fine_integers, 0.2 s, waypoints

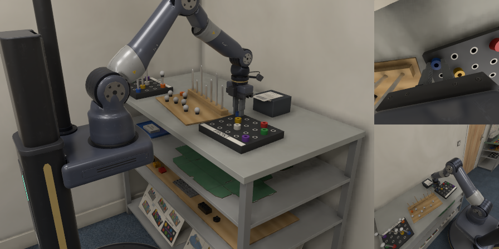R 589 -6 45, 0 0 -100, 0 -100 0, 23. Base. Camera -286 -1011 556, 49 78 -39, 84 -54 -2
58879,-638,4510,31397,-5,-74,2334,0,0,0

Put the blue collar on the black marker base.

58864,-690,4530,31398,-6,-69,3534,8,11,-5
